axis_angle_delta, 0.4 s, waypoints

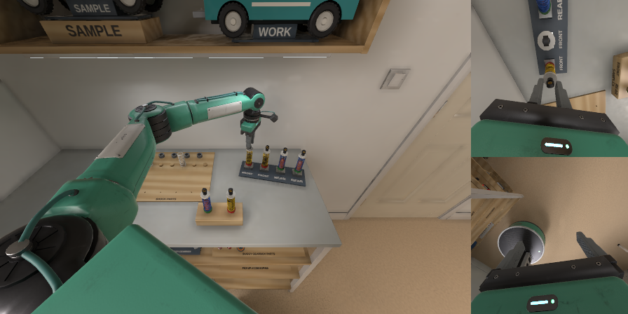R 413 -428 145, 0 0 -100, 0 -100 0, 110. L 720 317 166, 0 0 -100, -100 -6 0, 25. Base. Head 31 41. Camera 127 42 656, 64 38 -66, 51 -86 0

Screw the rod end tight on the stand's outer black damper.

right position: 0.0 0.0 0.0; rotation: -0.31 -0.95 -0.06 0.1
left position: -0.1 0.0 0.0; rotation: 0.01 0.02 1.00 9.9; gripper: 0.0
base: 0.0 0.0 0.0
head: -0.2 0.0
